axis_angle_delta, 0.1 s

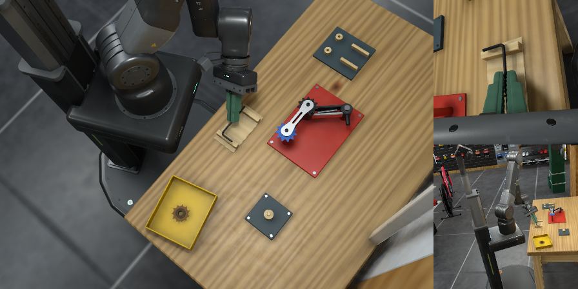R 307 -25 34, 12 -71 -69, -81 33 -49, 3. Camera 494 -456 1109, -18 31 -94, 96 28 -9

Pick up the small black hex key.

position: -0.5 -0.2 1.5; rotation: -0.23 0.59 0.78 6.2; gripper: 0.0
